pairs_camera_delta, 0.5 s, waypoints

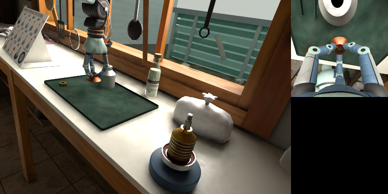R -215 -100 764, -15 89 44, 52 44 -73, 22, tips 0 -18 147, 16 9 147, -17 10 146. Base. Camera 351, 16 -90 -41

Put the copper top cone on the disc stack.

position x=+65 y=-14 z=-84 rotation rx=+11.4 ry=-17.1 rz=-23.2 grip=-14 thumb thumb_x=+0 thumb_y=+6 thumb_z=-2 index index_x=-7 index_y=-5 index_z=-3 middle middle_x=+7 middle_y=-4 middle_z=-3 | base forward=+0 left=+0 turn_left=+0.0
